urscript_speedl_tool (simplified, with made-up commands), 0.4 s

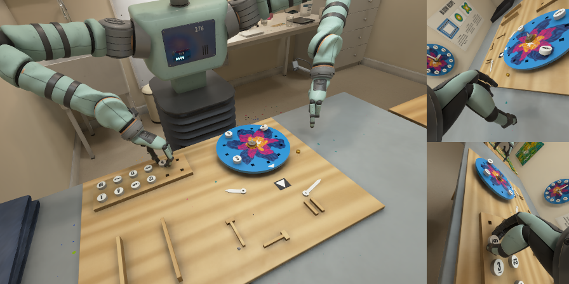R -198 443 487, 0 100 0, 96 0 -29, 17, tips 13 24 104, 18 53 105, 3 54 105. L 261 401 589, 0 100 0, 28 0 96, 48, tips 13 2 103, 12 -80 105, 5 -37 62. Base. Camera 480, -7 62 78, 99 10 0

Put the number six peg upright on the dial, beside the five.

right: speedl(in_tool([0.006, 0.005, -0.056, 0.00, 0.00, 0.00]), a=5)
right: rq_move(250)
right: set_thumb([-0.001, -0.002, 0.003])
right: set_index([-0.001, -0.003, 0.003])
right: set_middle([0.000, -0.003, 0.000])
left: speedl(in_tool([0.000, 0.000, 0.000, 0.00, 0.00, 0.00]), a=5)
left: rq_move(104)
left: set_thumb([0.000, 0.000, 0.000])
left: set_index([0.000, 0.000, 0.000])
left: set_middle([0.000, 0.000, 0.000])
set_base([0.000, 0.000, 0.000])
